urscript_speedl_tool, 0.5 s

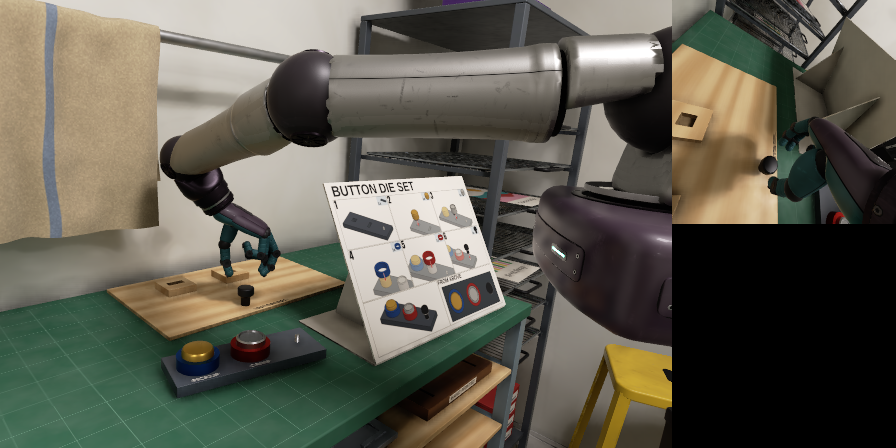R -150 288 827, 0 100 0, 92 0 38, 48, tips 15 15 124, 23 79 125, 6 78 126, -10 40 66, -22 39 60. Base. Camera 369, 2 22 97, 100 -7 0

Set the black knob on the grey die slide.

speedl(in_tool([-0.001, -0.001, 0.065, 0.01, 0.00, 0.00]), a=5)
rq_move(155)
set_thumb([0.000, 0.009, 0.000])
set_index([-0.001, -0.010, 0.000])
set_middle([0.000, -0.013, 0.001])
set_ring([0.000, 0.000, 0.000])
set_little([0.000, 0.000, 0.000])
set_base([0.000, 0.000, 0.000])
